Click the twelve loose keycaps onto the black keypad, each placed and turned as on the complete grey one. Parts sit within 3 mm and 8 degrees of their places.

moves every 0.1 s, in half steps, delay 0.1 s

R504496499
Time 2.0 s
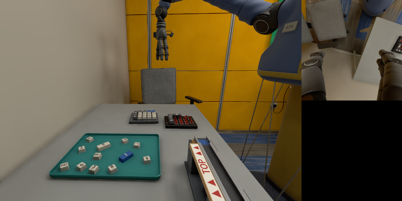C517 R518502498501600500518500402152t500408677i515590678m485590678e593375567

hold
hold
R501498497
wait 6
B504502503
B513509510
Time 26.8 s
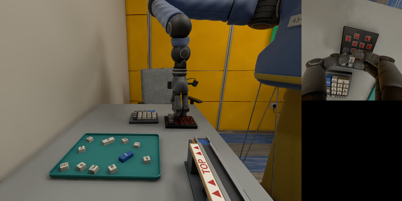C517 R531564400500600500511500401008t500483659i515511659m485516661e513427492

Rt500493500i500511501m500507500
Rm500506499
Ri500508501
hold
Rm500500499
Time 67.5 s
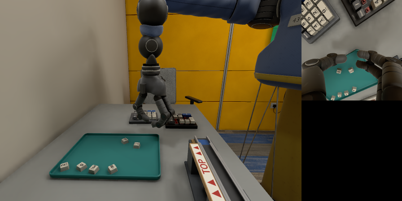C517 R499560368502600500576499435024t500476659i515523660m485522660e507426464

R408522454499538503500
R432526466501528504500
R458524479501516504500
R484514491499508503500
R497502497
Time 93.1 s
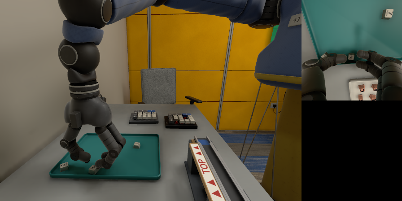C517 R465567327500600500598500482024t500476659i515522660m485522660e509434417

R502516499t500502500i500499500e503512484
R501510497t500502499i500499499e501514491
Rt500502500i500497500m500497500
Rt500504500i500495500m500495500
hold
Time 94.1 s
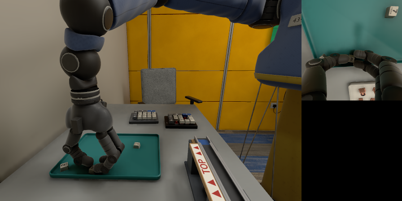C517 R465570327500600500598500482009t500482659i515513660m485515660e509435416

Rt500503497i500499498m500496497
Rm500497498
Rt500504498i500497499m500495498
hold
Ri500499500
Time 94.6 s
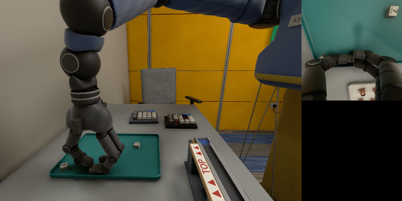C517 R465570327500600500598500482009t500482658i515512658m485516660e509436416

hold
hold
R502490499m500494498
R505478502500498500500
R515458511500492500500
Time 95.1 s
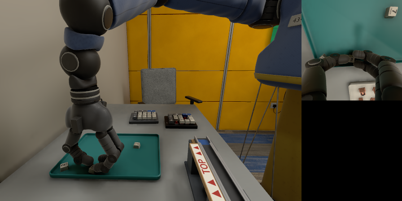C517 R465569328500600500598500483008t500483658i515511658m485515660e509435416

R531446525500480500500
R554452548500462500500
R578468571502446499500
R589478584502438499500e499448582
R593482587502434499500e503446582
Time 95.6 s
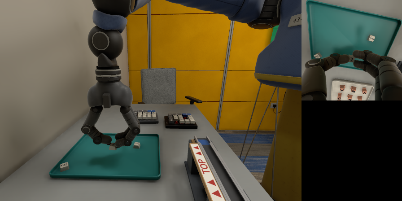C517 R480559342499600500598501520008t500483658i515511658m485515661e508420435

R595488586501434497500e506454577
R597496587501434497500e507464576
R595498588501434497500e505482581
R596498590501432497500e502506591
R595498588503432497500e504508584
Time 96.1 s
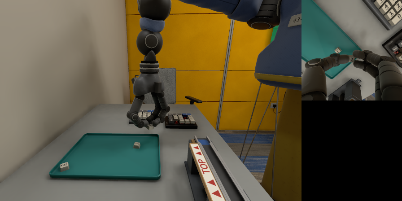C517 R502557364499600500573501568008t500483658i515511658m485515661e509411452

R595500588503434497500e508502578
R595500588502434499500e508520589
R595502588502434499500e507546602
R592508585501436497500t500504499i500499500m500493496e509552597
R585512579501440497500e512534577
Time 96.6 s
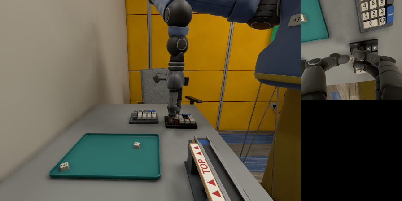C517 R529558390500600499514501599008t500483658i515511658m485515661e512418482

R563514560502454499500e510520550
R541514536502472499500
R520510514504488499500
hold
hold
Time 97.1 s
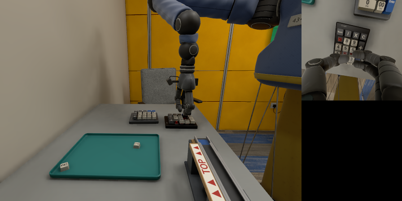C517 R538561399500600500490500599008t500483659i515510658m485515660e513421488

hold
R502500499500496500500
R501506497500492500500m500495497
R501510497t500501499m500498499
R501512497500498500500t500499500i500501500m500501500
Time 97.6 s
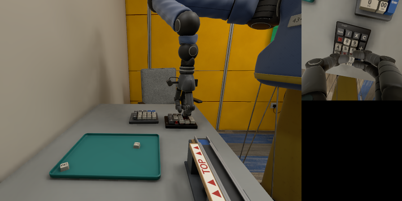C517 R538562399500600501487499599008t500483659i515510658m485515660e513421487

R502508499t500497500i500502500m500502500
Rt500496500i500504500m500504500
R502498499t500494500i500510501m500507500
hold
Ri500508502
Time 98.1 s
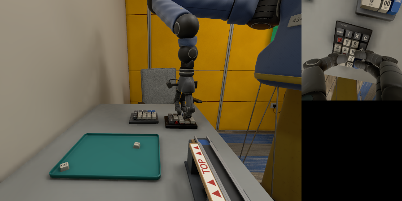C517 R538564399500600501486499599018t500477659i515517658m485520660e512423487

hold
hold
hold
R504492499
R501484497
R489478489500498500500
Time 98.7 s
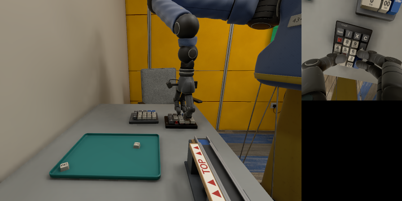C517 R538564399500600501486499599024t500476659i515522660m485522660e512423487

R474476476
R444480455500496500500e495486476
R420486436500492500500e490488457
R403492425500490500500e488494445
R400498422500492500500e486502441
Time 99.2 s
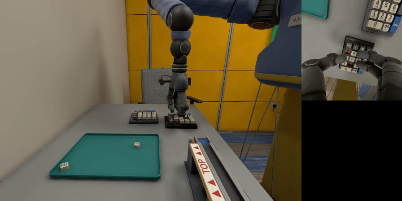C517 R527559390501600501483500598024t500476659i515522660m485523660e511419481

R401498424499492503500e487502438
R401496424499492503500
R401496424499490503500
R400496422499490503500
R400496422499492503500e492508417
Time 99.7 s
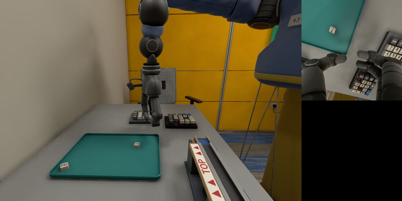C517 R497559368501600501474500596024t500476659i515522660m485523660e508420459

R400498422499492503500
R400498422499492503500
R400498422500492504500
R400502422500490504500
R401508424500490504500
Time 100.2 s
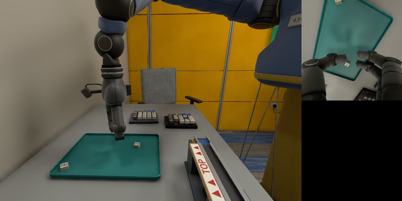C517 R472560349502600501467500594024t500476659i515522660m485523660e507422439

R402518426499492503500
R407522430499492503500
R433524448500494504500
R460522468e510558443
R484514487500498504500e505544473
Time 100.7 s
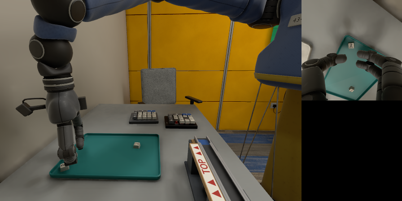C517 R448565331502600500460500592024t500476659i515522660m485523660e510433410

Re501526487
R502496499
hold
hold
hold
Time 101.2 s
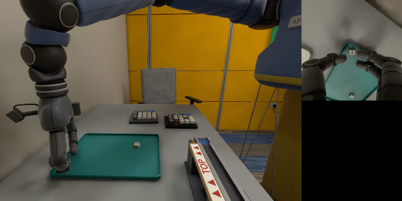C517 R446567329500600500459500591024t500476659i515522660m485523660e511437408

R503508501500502500500t500502500i500499500m500499500
R501516502i500499500
R501516502t500504499m500498499
R502508499t500503500i500497500m500497500
R502502499t500504500i500495500m500495500
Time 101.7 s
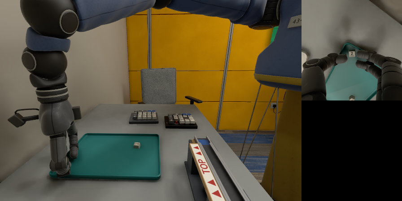C517 R445570329500600500460500592021t500478659i515521660m485522660e511439408

R504500499t500503500
Rt500503500i500496501m500495500
R504500499t500503500i500496501m500495500
Rt500503500i500496500
Rt500499500i500499500m500500499
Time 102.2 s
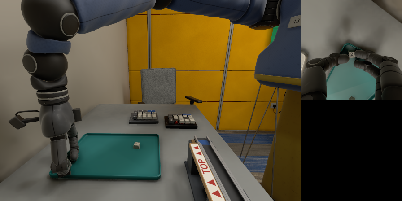C517 R445571329500600500460500592011t500482659i515516660m485515660e511440408

Rt500501498i500498498m500500499
Rt500503498i500497498m500499499
Rt500502499i500498499m500499500
hold
hold
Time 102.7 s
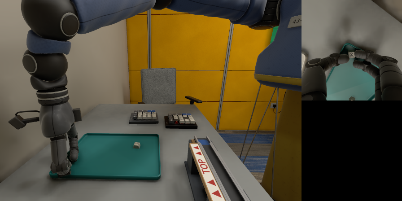C517 R445571329500600500460500592010t500482659i515516660m485513659e511440408

Rt500502499i500497499m500499500
R502496499
R503488501
R505478502
R518458508500502500500
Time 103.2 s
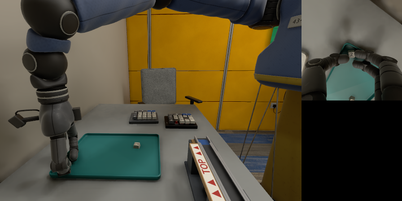C517 R445569329500600500460500592009t500482659i515516660m485512659e511438408

R535446519500506500500
R562452541500510500500t500503499
R590468558502514499500
R605478567501518497500i500496499m500499500
R607482569501518497500t500503498i500495498
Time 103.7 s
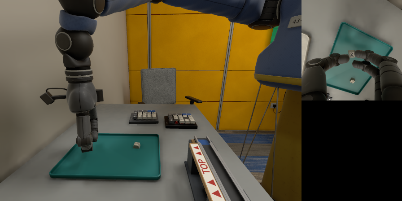C517 R460559339499600500468499595009t500483659i515516661m485512659e508429425

R609490568499518498500t500504498
R611496567499518498500i500494497m500499499e497496589
R612498569501518497500m500498499e500498585
R610498570500518496500e503502580
R610500570500520496500t500505498i500493497e504506580
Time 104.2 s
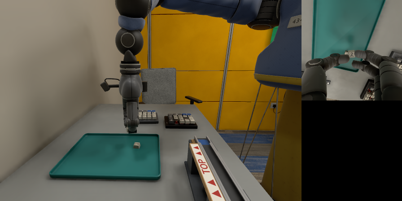C517 R491557359499600500486500599008t500483659i515516661m485510658e507424457

R610500570501520497500e506506573
R612500569501518497500e508510566
R612500569501518497500e510508565
R612500569501518497500e510512560
R610502570501518497500e510512556
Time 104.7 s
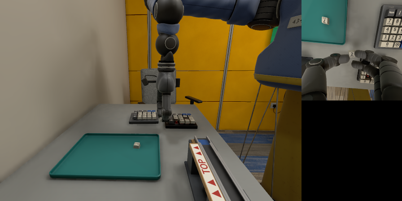C517 R520557378499600500503500600007t500483659i515516661m485510658e509425475

R606508567501518497500e509514552
R601512563501516497500e509518546
R575514546501512497500
R547516529501508497500
R524510512
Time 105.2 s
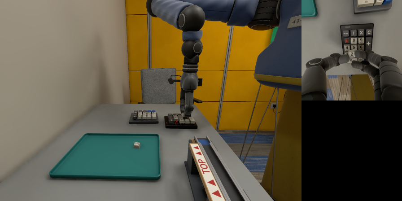C517 R540560392499600499515501599007t500483659i515516661m485510658e511428484

Rt500503499i500494497m500501501
R504498499501500497500t500502499
hold
R502498499502500499500t500503498
hold
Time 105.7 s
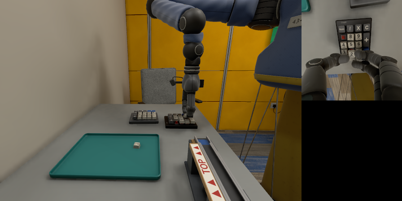C517 R542561393501600500516500599008t500483660i515515661m485511659e511430485

hold
R502500499
R502506499499500503500t500502499i500496498
R502510499t500501499i500499499
R502510499t500499500i500501500m500501500
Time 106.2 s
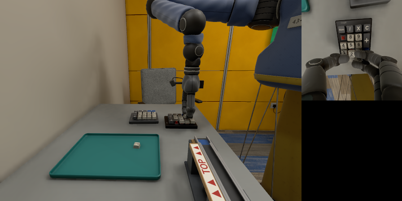C517 R542562393500600500516500599008t500483660i515515661m485511659e510430485

R501508497t500498500i500502500m500502500
Rt500496500i500504500m500504500
R502500499t500493500i500507500m500510501
Rt500495499i500506499m500510500
Rm500508501
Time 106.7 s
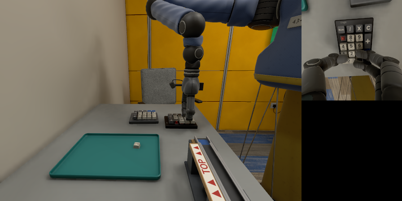C517 R542564393500600500516500599019t500478660i515520661m485517659e510432484

Ri500501499
hold
hold
R504490499
R501484497
R492478490500502500500
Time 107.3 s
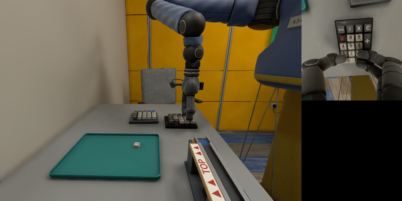C517 R542563393500600500516500599024t500476659i515523660m485522660e510431485

R479476478
R454480457502502499500e495484476
R430486439500504500500e493486458
R420492430500506500500
R417496429500506500500
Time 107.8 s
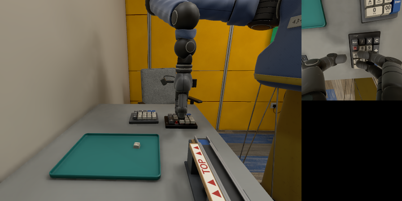C517 R528559381501600500520499598024t500476659i515523660m485522660e509427476

R418498430501504502500
R416498429499504503500e491504441
R417502427499506503500e491504437
R417508429499506503500e491512437
R418516430499506503500e492520439
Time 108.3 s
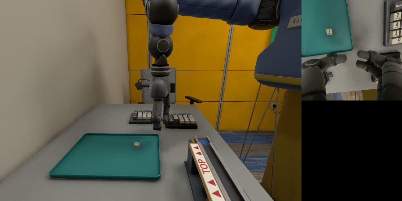C517 R507560364501600501524499597024t500476659i515523660m485522660e507428463

R425522436
R444526453499502503500
R465522470499502503500
R486514486
hold
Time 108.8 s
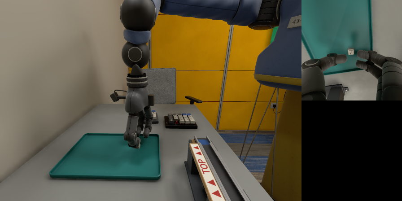C517 R491566351501600501527499596024t500476659i515523660m485522660e505433448

hold
hold
R504506499t500501500
R504516499500502500500t500503499i500498499m500498499
R504516499t500502500i500498500m500498500
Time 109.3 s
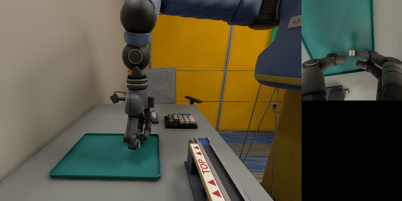C517 R492568351501600500527500596024t500476658i515523660m485522660e505434448

R502510499t500502500i500499500
Rt500502501i500498501m500497501
Rt500504500i500496500m500495500
Ri500495500m500495500
R502498499t500504500i500495500m500495500
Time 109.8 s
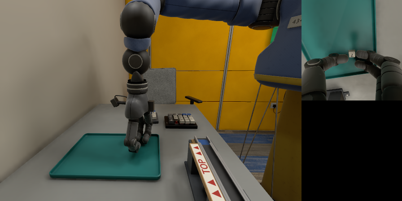C517 R492570351501600500527500596014t500481659i515518660m485517660e505436447

Rt500503500i500495500m500495500
Rt500503500i500496500m500497500
Rt500499499i500499499m500500499
Rt500501498i500498498m500499499
Rt500503497i500497497m500498498
Rt500504498
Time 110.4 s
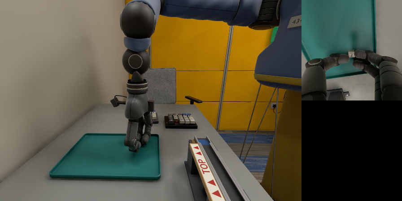C517 R492570351501600500527500596010t500482658i515516660m485513659e505436447

Rt500504498i500496498m500497499
hold
Ri500494498
hold
Rt500504499
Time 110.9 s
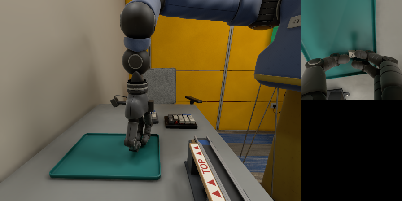C517 R492570351501600500527500596008t500483658i515516660m485510658e505436447

R502488499
R504478500501502502500
R508458505501514502500
R515446511500530500500
R526452522500558500500e501490538
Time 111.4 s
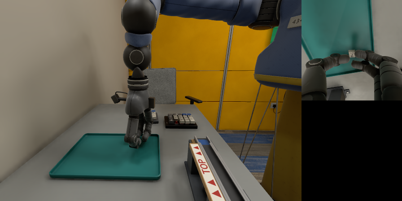C517 R492566352500600501531499595007t500483659i515516661m485510658e505434449

R536472533500580500500e501506542
R539482536500590500500e501518547
R540486538499590498500e502518551
R539486536499592498500
R539492536500592500500
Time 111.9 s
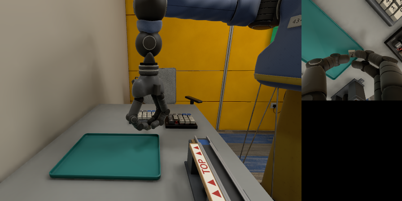C517 R500558360500600500585500553007t500483659i515516661m485510658e506434461

R539496535500590500500
R538498537501590497500e504522539
R539498536501592497500t500504498i500493497m500499500e505518541
R539498536500592500500e507518540
R540498538500590500500e507520542
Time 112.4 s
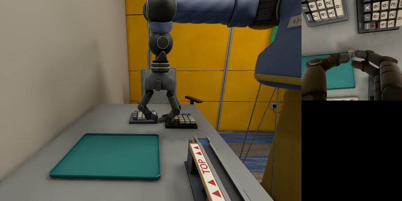C517 R510557371500600500596500472007t500483659i515516661m485510658e507439473

R538496537499590498500e509516540
R538500537501590497500
R537502535502588499500e507494529
R539504535500588500500e509482529
R539506536500590500500e510500537
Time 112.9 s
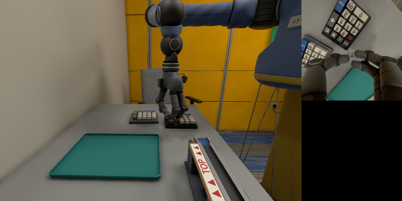C517 R520558381500600500544500410007t500483659i515516661m485509658e509441482

R536510533499580498500e509508531
R524514525499558498500e506488517
R513512512500532500500e503484507
R507506502500512500500e502494499
R504498500
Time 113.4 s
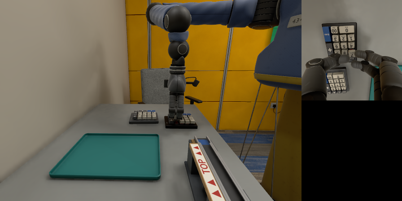C517 R527561388500600500485500401007t500483659i515516661m485509658e510438487

hold
hold
hold
R501502497502500499500
R501506497i500494497
